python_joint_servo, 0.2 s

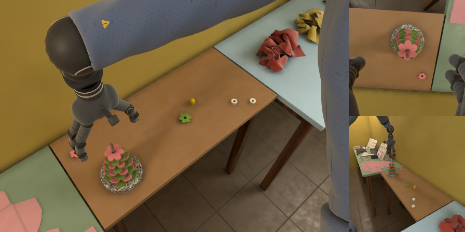R joints -12 133 9 112 -66 36 81, 608 -557 258, -1 -1 -100, 68 73 -1, 143, tips 0 -84 177, 15 82 179, -15 82 179. Torso joints 546. Base. Camera 378 -192 893, 8 -57 -82, -99 -13 0
arm.servo_j([-0.208, 2.328, 0.155, 1.954, -1.152, 0.623, 1.407])
arm.gripper.move(0.143)
arm.move_thumb(0.000, -0.084, 0.177)
arm.move_index(0.015, 0.082, 0.179)
arm.move_middle(-0.015, 0.082, 0.179)
torso.move(0.546)
base.move(0.000, 0.000, 0.000)

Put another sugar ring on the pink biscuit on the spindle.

arm.servo_j([-0.140, 2.297, 0.090, 1.971, -1.179, 0.611, 1.356])
arm.gripper.move(0.127)
arm.move_thumb(0.000, -0.075, 0.176)
arm.move_index(0.015, 0.071, 0.178)
arm.move_middle(-0.015, 0.072, 0.178)
